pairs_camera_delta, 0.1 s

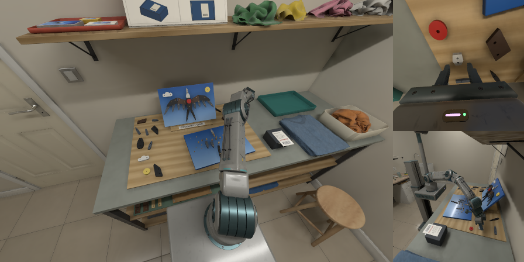R 319 -151 1054, -6 40 91, -98 12 -12, 42. Base. Head -14 47. Camera 1543, 0 -68 -73

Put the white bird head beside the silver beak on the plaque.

position x=+1 y=+3 z=+3 | base forward=+0 left=+0 turn_left=+0.0 | head pan=+0.1 tilt=+0.0
